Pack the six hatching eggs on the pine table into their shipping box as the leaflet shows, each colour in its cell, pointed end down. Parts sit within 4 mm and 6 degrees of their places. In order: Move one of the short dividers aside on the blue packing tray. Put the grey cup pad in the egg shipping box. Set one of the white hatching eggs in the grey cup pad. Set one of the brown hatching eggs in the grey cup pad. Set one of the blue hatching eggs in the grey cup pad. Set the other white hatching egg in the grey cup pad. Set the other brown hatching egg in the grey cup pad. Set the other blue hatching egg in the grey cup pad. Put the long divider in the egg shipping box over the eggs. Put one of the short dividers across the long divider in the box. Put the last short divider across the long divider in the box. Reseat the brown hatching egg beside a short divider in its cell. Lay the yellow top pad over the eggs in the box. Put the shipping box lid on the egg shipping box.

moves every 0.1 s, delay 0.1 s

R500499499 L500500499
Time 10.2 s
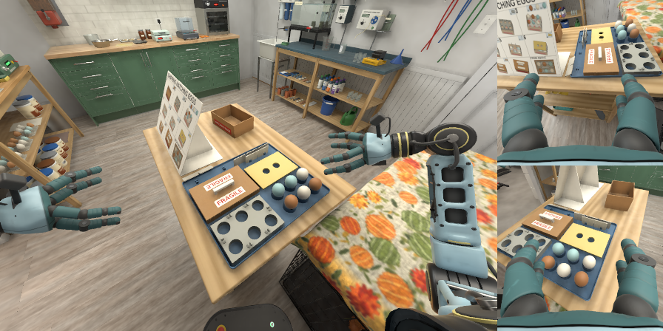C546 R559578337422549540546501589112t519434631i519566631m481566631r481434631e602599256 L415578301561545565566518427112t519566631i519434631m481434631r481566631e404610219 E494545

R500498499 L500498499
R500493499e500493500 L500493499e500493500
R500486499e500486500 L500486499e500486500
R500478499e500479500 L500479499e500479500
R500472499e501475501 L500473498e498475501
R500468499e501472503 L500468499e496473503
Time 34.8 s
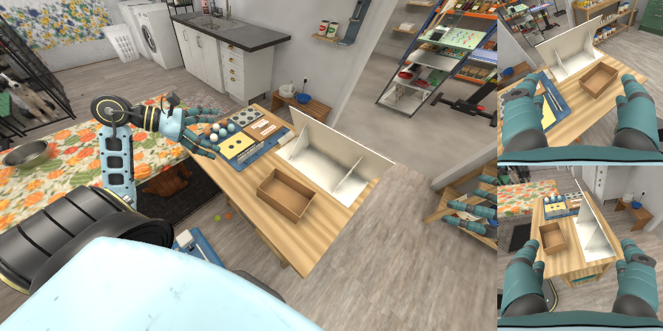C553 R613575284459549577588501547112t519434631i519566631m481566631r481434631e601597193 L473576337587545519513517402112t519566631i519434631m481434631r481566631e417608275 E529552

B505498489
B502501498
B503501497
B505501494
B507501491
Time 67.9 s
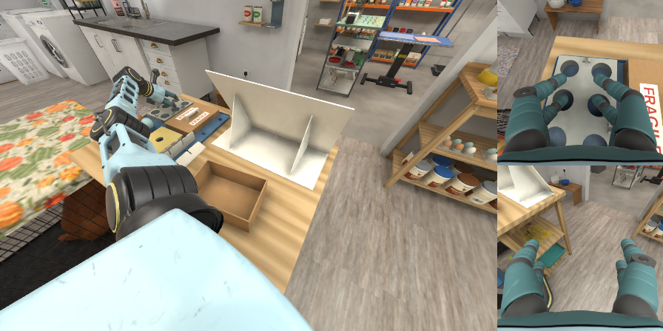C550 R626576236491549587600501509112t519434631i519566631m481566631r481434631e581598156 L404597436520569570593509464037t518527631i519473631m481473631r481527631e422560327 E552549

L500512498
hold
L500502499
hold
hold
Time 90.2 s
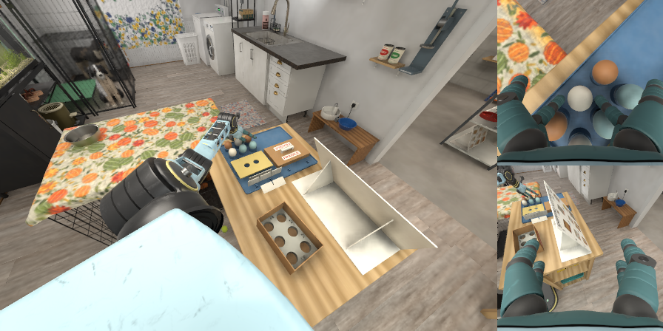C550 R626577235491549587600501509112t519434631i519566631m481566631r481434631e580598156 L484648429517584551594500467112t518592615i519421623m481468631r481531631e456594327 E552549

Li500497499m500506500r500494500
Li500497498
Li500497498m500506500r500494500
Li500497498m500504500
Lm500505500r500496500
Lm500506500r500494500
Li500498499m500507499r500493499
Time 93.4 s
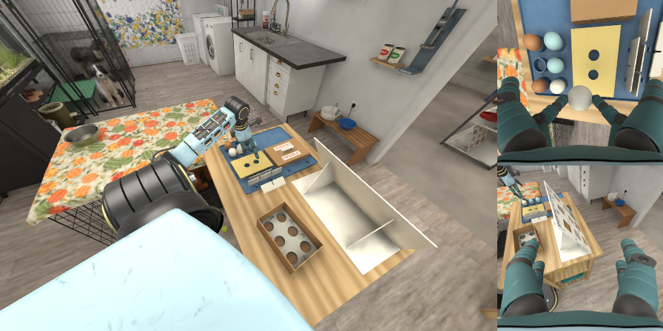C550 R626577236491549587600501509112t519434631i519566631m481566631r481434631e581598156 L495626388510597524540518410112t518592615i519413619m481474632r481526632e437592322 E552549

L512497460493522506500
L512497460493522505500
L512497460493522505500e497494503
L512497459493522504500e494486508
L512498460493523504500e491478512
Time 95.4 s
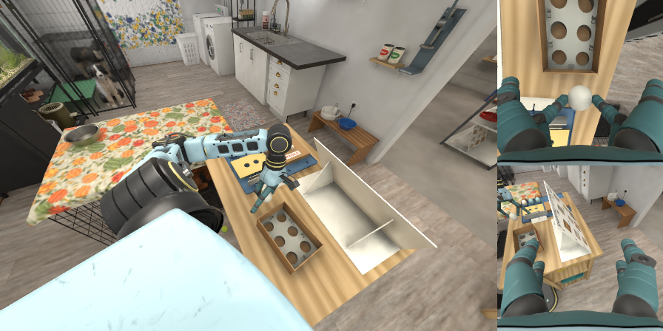C550 R626577236491549587600501509112t519434631i519566631m481566631r481434631e580598156 L519624316496596474417483447112t518592615i519413619m481474632r481526632e446585331 E552549

L514501461490521495500e521509501
L514501461490521495500
L514502461490520494500
L515502461490520493500
L515502462490520493500
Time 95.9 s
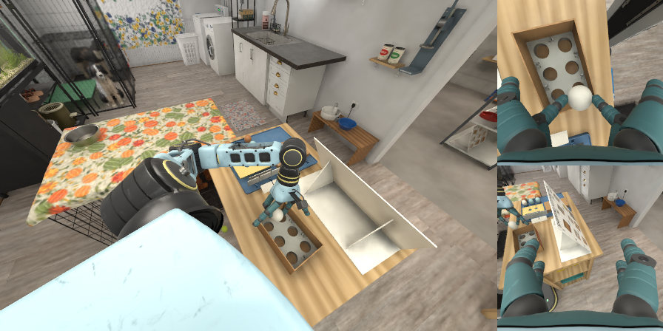C550 R626577236491549587600501509112t519434631i519566631m481566631r481434631e580598156 L525625299493592462404484479112t518592615i519413619m481474632r481526632e455590330 E552549

L516503463490520492500
L515504464491519492500
L514504468491516493500
L509502478494511495500
hold
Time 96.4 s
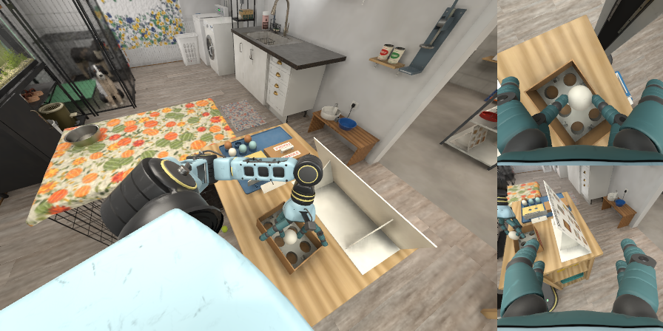C550 R626577236491549587600501509112t519434631i519566631m481566631r481434631e580598156 L532627283490587451401494509112t518592615i519413619m481474632r481526632e465597326 E552549

hold
hold
hold
hold
hold
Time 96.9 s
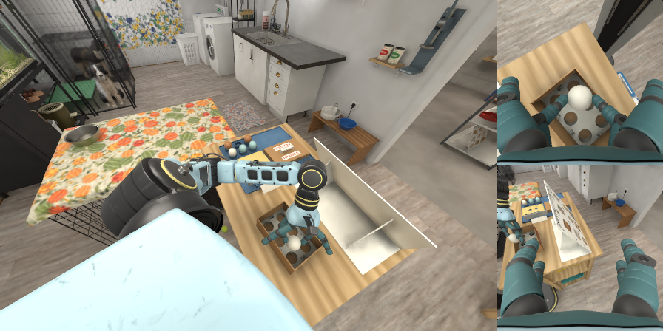C550 R626577236491549587600501509112t519434631i519566631m481566631r481434631e580598156 L533627282490586450401495511112t518592615i519413619m481474632r481526632e465597325 E552549

L499500500
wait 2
L502501494498503498500
L505502488496507496500
L506502486496507496500
L505502489497506497500
L503501494
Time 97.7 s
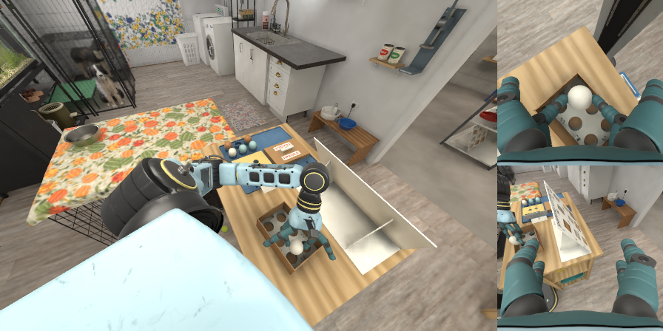C550 R626577236491549587600501509112t519434631i519566631m481566631r481434631e580598156 L534627279490585448402499517112t518592615i519413619m481474632r481526632e467598324 E552549

hold
hold
hold
L498508500
L498518500
L498527500
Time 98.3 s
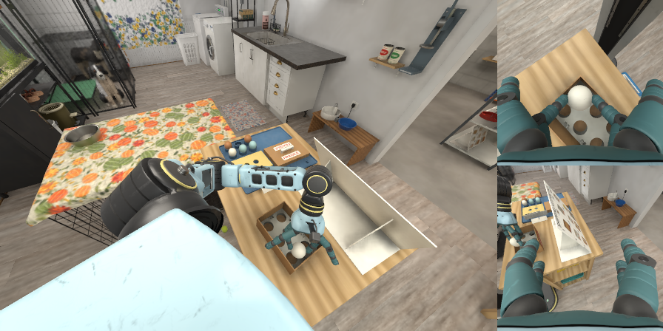C550 R626577236491549587600501509112t519434631i519566631m481566631r481434631e580598156 L535629277489584447402500520112t518592615i519413619m481474632r481526632e468599323 E552549

L498530500
L498531500
L498530500
L499526500
L499521500
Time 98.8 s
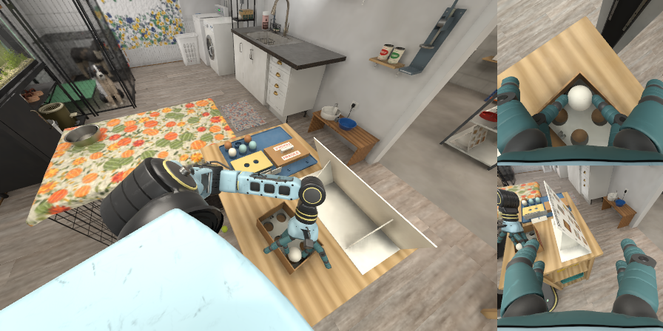C550 R626577236491549587600501509112t519434631i519566631m481566631r481434631e580598156 L535643277489584447402500520112t518592615i519413619m481474632r481526632e466602321 E552549

L499515500
L499511500
L499506500
L499503500
hold
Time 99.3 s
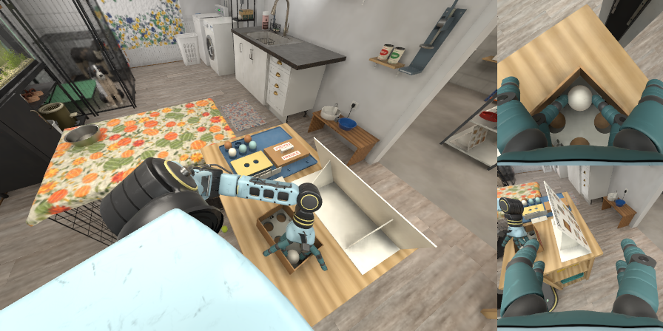C550 R626577236491549587600501509112t519434631i519566631m481566631r481434631e580598156 L535648277489584447402500520112t518592615i519413619m481474632r481526632e465602320 E552549

hold
Li500498499m500495500r500505500
Lm500493500r500507500
Li500498498
Li500497497m500497500r500503500
Lm500501500r500499500
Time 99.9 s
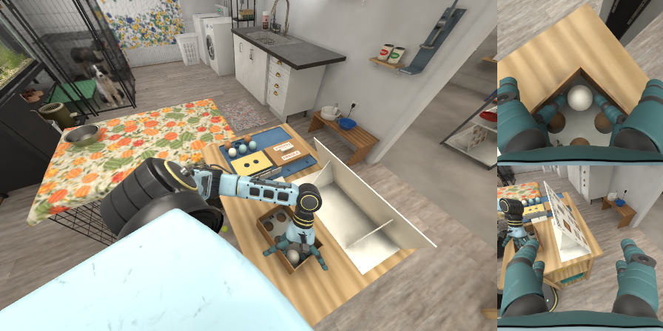C550 R626577236491549587600501509112t519434631i519566631m481566631r481434631e580598156 L535649277489584447402500520112t518592615i519411617m481469632r481531632e465602320 E552549

Li500499500
hold
Li500499500
Li500499499m500500499
Lr500500499
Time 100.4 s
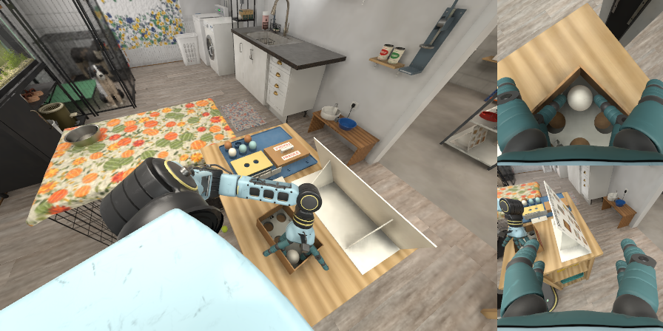C550 R626577236491549587600501509112t519434631i519566631m481566631r481434631e580598156 L535649277489584447402500520112t518592615i519408616m481470632r481530632e465602320 E552549

Li500498498
Li500498498
Li500498498
L499498500
L499490502i500499499
L499481506
L498474512502497501500
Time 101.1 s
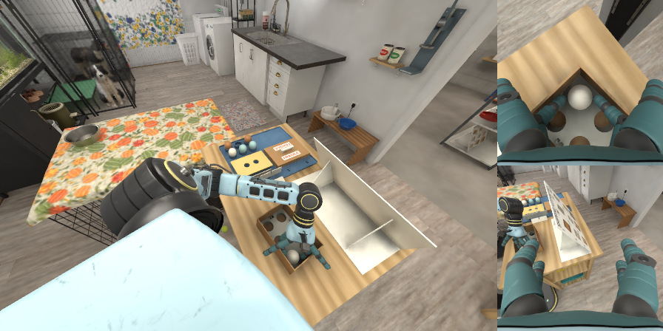C550 R626577236491549587600501509112t519434631i519566631m481566631r481434631e580598156 L535646278489584447402500520112t518592615i519406613m481470631r481530631e465602321 E552549

L496472519504494503500
L493476525506490505500
L491481531508486507500
L490487534510483508500
L490490535510481508500
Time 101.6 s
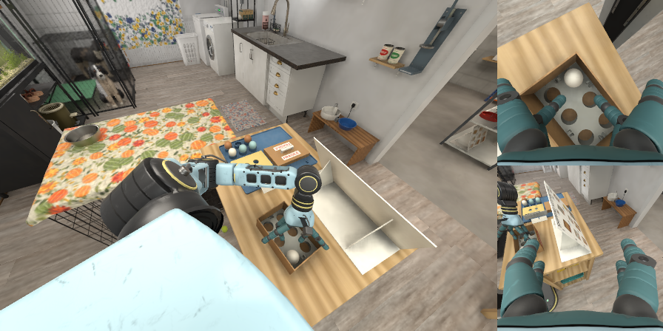C550 R626577236491549587600501509112t519434631i519566631m481566631r481434631e580598156 L533636289491588454400492503112t518592615i519406613m481470631r481530631e462597326 E552549

L490492535510481508500
L490493535510480507500
L490494536511480506500
L490495536511480506500
L490495536510481505500
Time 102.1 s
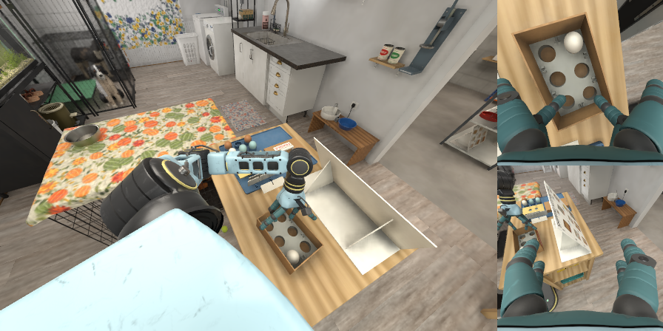C550 R626577236491549587600501509112t519434631i519566631m481566631r481434631e580598156 L529633306494594466406483471112t518592615i519406613m481470631r481530631e456591330 E552549

L490496535510480505500
L490496535510480504500
L490497535510480504500
L490496536510480503500
L490497536510479503500
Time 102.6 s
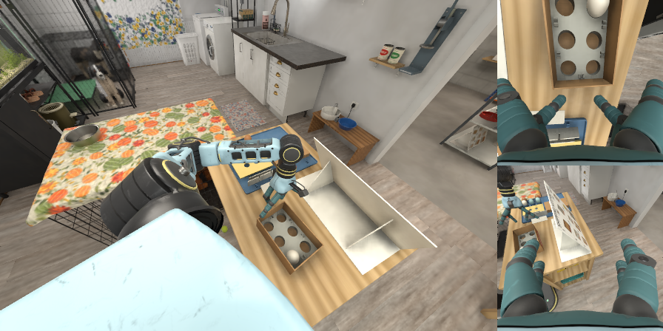C550 R626577236491549587600501509112t519434631i519566631m481566631r481434631e580598156 L525632320496597477418484445112t518592615i519406613m481470631r481530631e452587332 E552549

L490497536510479502500
L490497535510479501500
L490497536510479501500
L490498535509479500500
L490498535509479500500
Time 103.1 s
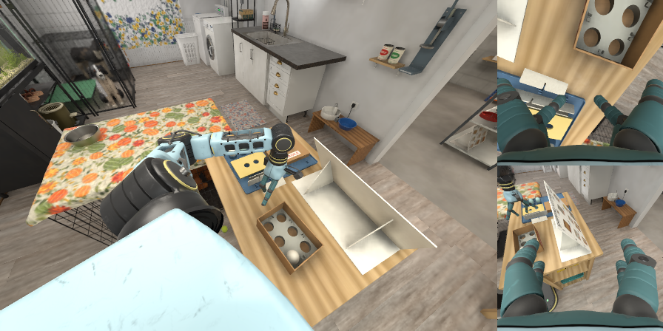C550 R626577236491549587600501509112t519434631i519566631m481566631r481434631e580598156 L521631338499600492444493418112t518592615i519406613m481470631r481530631e446581333 E552549

L490498535509479499500
L490498536509479498500
L490499536509479498500
L490499535509479497500
L490499536509479497500
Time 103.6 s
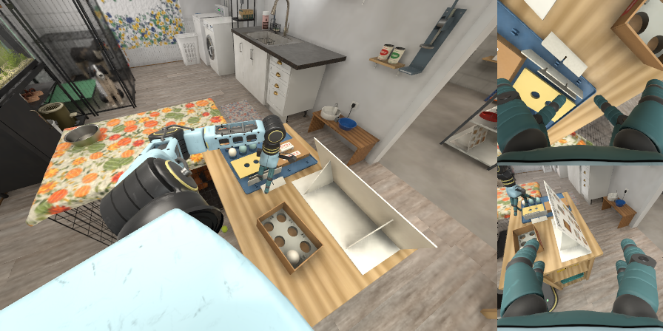C550 R626577236491549587600501509112t519434631i519566631m481566631r481434631e580598156 L517630354502600505473505404112t518592615i519406613m481470631r481530631e442577333 E552549

L490499535509479496500
L490499535509479496500
L490499535509479495500
L490500535509479495500
L490500536509479494500
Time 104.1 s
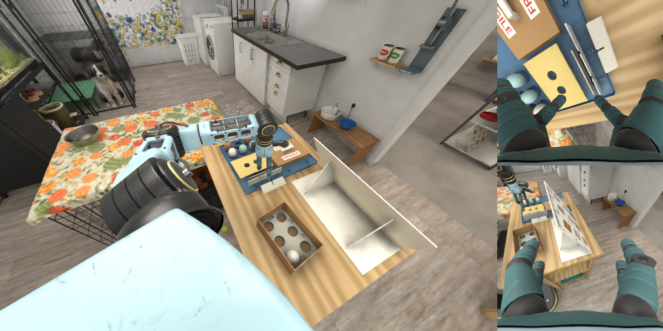C550 R626577236491549587600501509112t519434631i519566631m481566631r481434631e580598156 L514630369504598517503517402112t518592615i519406613m481470631r481530631e439576333 E552549

L490500535508480493500
L490500535508480493500
L490500535508480492500
L490500535508480492500
L490500535508480491500
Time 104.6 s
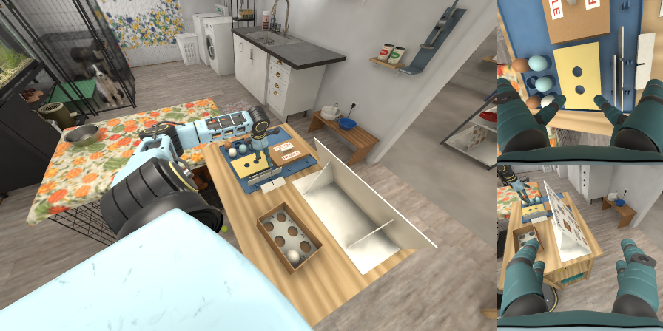C550 R626577236491549587600501509112t519434631i519566631m481566631r481434631e580598156 L510630385507595530535526410112t518592615i519406613m481470631r481530631e438575333 E552549

L491501535508480491500
L491502535508481490500
L491502535508481490500
L490502535508481489500
L490501535507481488500
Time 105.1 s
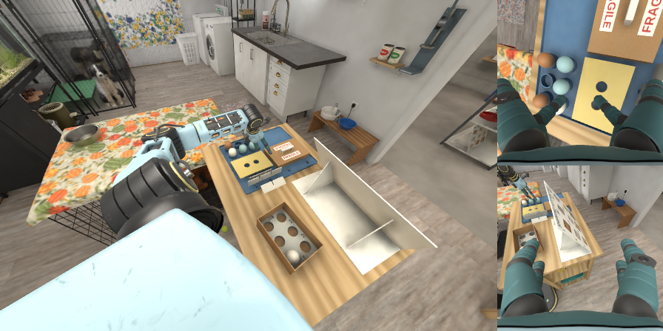C550 R626577235491549587600501509112t519434631i519566631m481566631r481434631e580598156 L505631403509589544566528430112t518592615i519406613m481470631r481530631e439578332 E552549

L491502534507482488500
L491503534507482488500e509507500
L491503535508482487500
L491503535508482487500
L492503533507484487500
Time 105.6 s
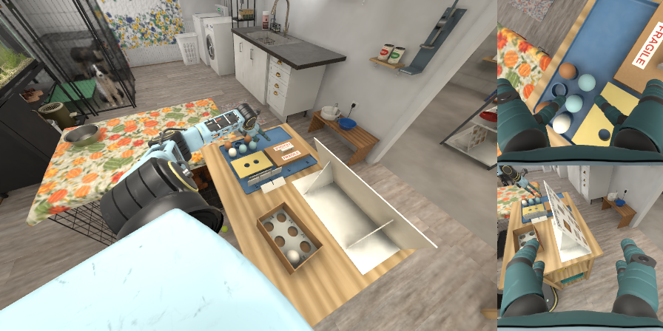C550 R626577235491549587600501509112t519434631i519566631m481566631r481434631e580598156 L502632418512583555585520452112t518592615i519406613m481470631r481530631e442581332 E552549

L495502522505489491500
L497501510
hold
hold
hold
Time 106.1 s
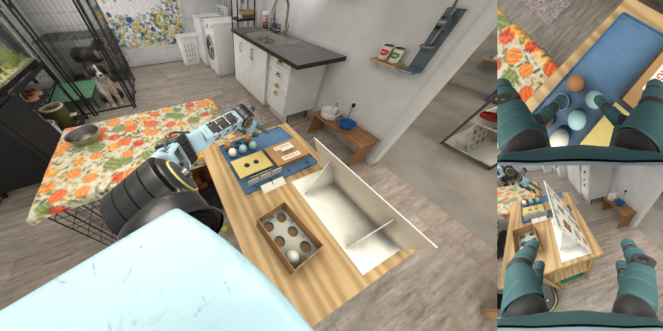C550 R626577235491549587600501509112t519434631i519566631m481566631r481434631e580598156 L500633426512579560592513464112t518592615i519406613m481470631r481530631e446583332 E552549

L500499499
hold
L501499499
L501498498
hold
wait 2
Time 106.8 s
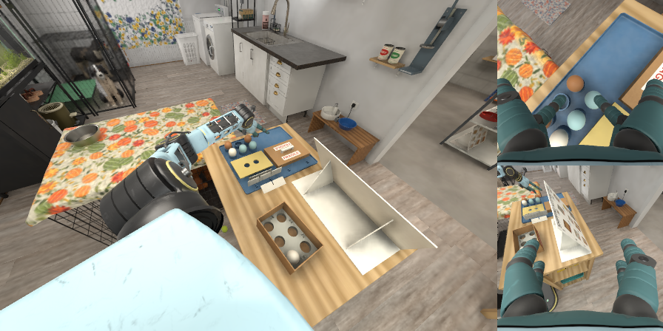C550 R626577235491549587600501509112t519434631i519566631m481566631r481434631e580598156 L500633425512579561592513464112t518592615i519406613m481470631r481530631e446583332 E552549

L497501510502495495500
L494502520503490491500
L493503524504488489500
L494503521504490490500
L495502515504493493500
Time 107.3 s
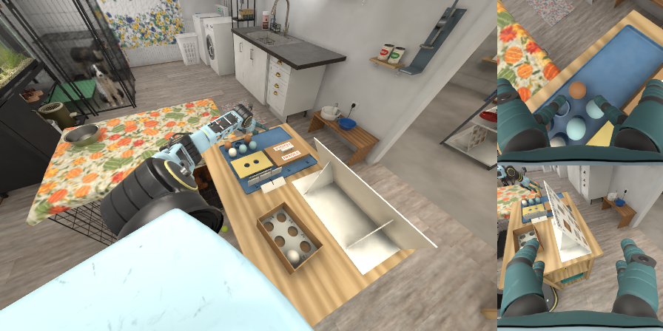C550 R626577235491549587600501509112t519434631i519566631m481566631r481434631e580598156 L499634431513576564596506472112t518592615i519406613m481470631r481530631e449584332 E552549

L497501510503495495500
hold
hold
hold
L499507499
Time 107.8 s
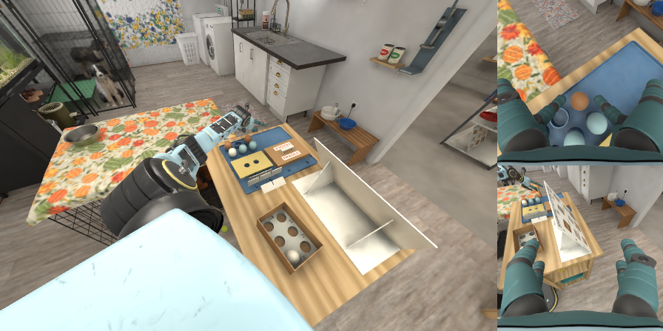C550 R626577235491549587600501509112t519434631i519566631m481566631r481434631e580598156 L498634436514573567598500480112t518592615i519406613m481470631r481530631e453585332 E552549

L498515500
L498522500
L499524499
L500522498
L500518498
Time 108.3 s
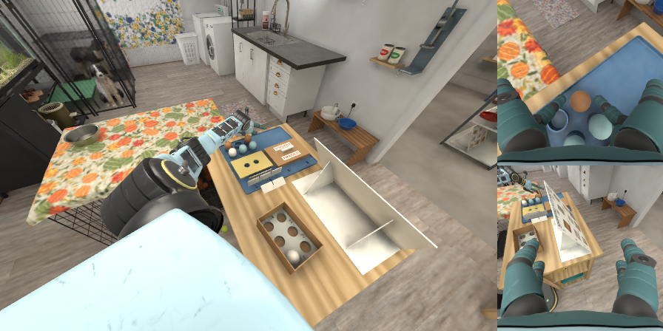C550 R626577235491549587600501509112t519434631i519566631m481566631r481434631e580598156 L498641436514573567598500480112t518592615i519406613m481470631r481530631e455587332 E552549

L500513498
L499510499
hold
hold
hold
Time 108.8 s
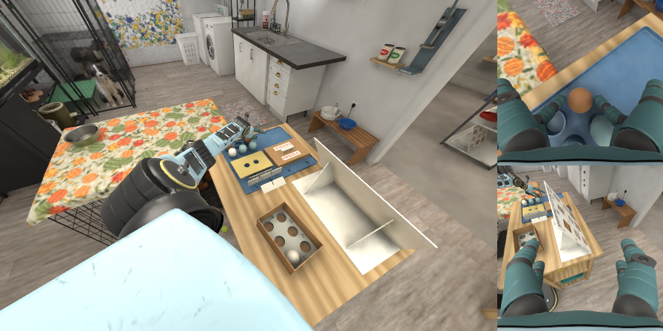C550 R626577235491549587600501509112t519434631i519566631m481566631r481434631e580598156 L498648436514573567598500480112t518592615i519406613m481470631r481530631e459589331 E552549

hold
hold
hold
L499499498
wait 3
Lm500506500r500494500
hold
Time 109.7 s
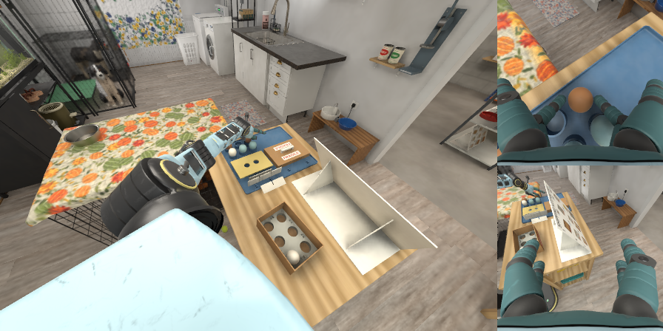C550 R626577235491549587600501509112t519434631i519566631m481566631r481434631e580598156 L497648436514573567598500480112t518592615i519406613m481470631r481530631e458589331 E552549

hold
Lm500504500r500496500
Lm500505500r500494500
hold
Lm500506500r500494500
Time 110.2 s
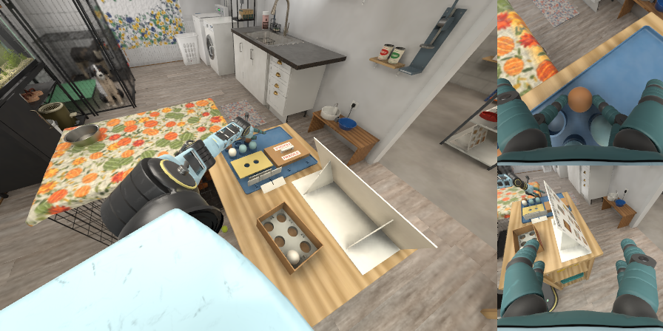C550 R626577235491549587600501509112t519434631i519566631m481566631r481434631e580598156 L497648436514573567598500480112t518592615i519406613m481474632r481526632e458589331 E552549

Lm500507499r500492499
Lm500508498r500492498
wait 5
L499500499
hold
hold
L499497499
L499494499
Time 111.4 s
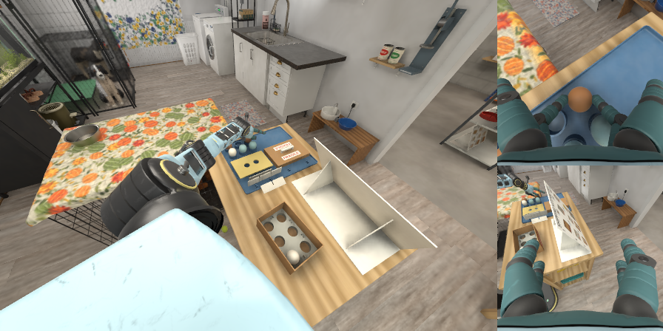C550 R626577235491549587600501509112t519434631i519566631m481566631r481434631e580598156 L497647436514573567598500480112t518592615i519406613m481474632r481526632e458589331 E552549

L499486500
L500476498
L504463492499504501500e479489503
L509455483497508503500
L516459467495513504500
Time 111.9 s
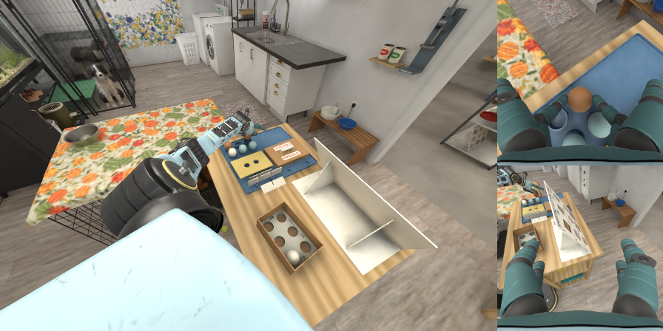C550 R626577235491549587600501509112t519434631i519566631m481566631r481434631e580598155 L499636434515574566597501476112t518592615i519406613m481474632r481526632e451586332 E552549

L522468453493516505500
L526478442493518505500
L527484438493519504500
L526489436493520503500e476486497
L526491435493520503500e479484498
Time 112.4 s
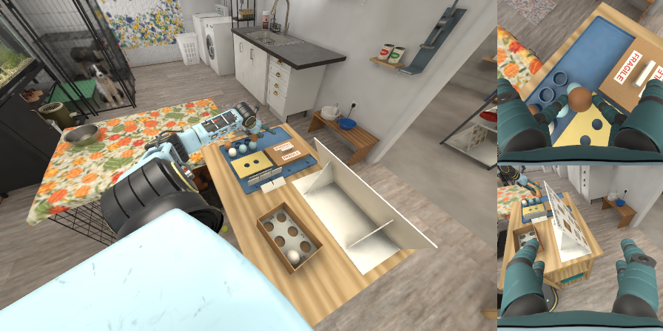C550 R626577236491549587600501509112t519434631i519566631m481566631r481434631e580598156 L510627410525580554588505452112t518592615i519406613m481474632r481526632e438580330 E552549

L525493435494520503500
L525494435494520502500
L524496435494521501500
L524496435495521500500
L523497434496521500500
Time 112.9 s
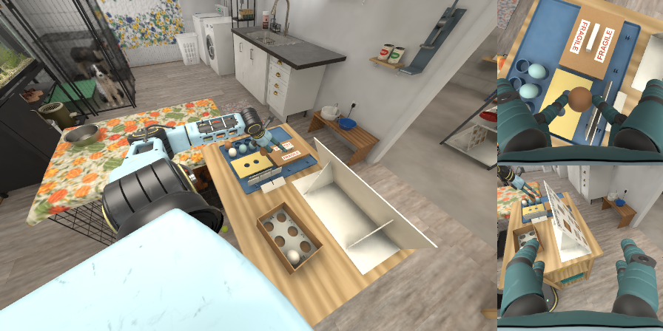C550 R626577236491549587600501509112t519434631i519566631m481566631r481434631e580598156 L520625385535585540571503430112t518592615i519406613m481474632r481526632e432575329 E552549

L523497434496520499500
L523497434497520499500e498499499
L523498434497520498500e500503499
L522499434497521497500e502505499
L522500434498521496500
